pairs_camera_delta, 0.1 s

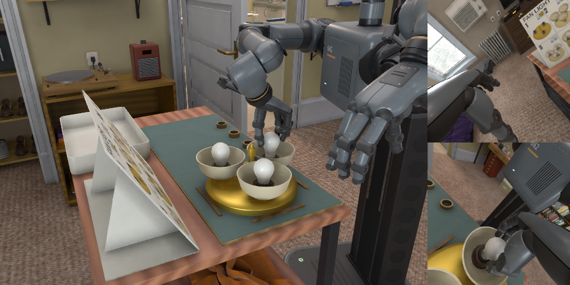R 150 -12 959, 3 91 41, 80 -27 54, 52, tips 17 13 123, 27 80 125, 6 81 125, -13 41 67. L 226 18 528, 4 91 42, 88 -23 42, 96, tips 17 13 122, 29 -106 123, 6 -107 125, -18 -107 121. Camera 518, -3 -91 -41

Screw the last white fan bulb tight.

R: position x=-1 y=+0 z=+1 rotation rx=+0.0 ry=+0.5 rz=+0.2 grip=-20 thumb thumb_x=+0 thumb_y=+12 thumb_z=+0 index index_x=-1 index_y=-12 index_z=+0 middle middle_x=+0 middle_y=-12 middle_z=+0 ring ring_x=+0 ring_y=+0 ring_z=+0 | L: position x=+0 y=+0 z=+0
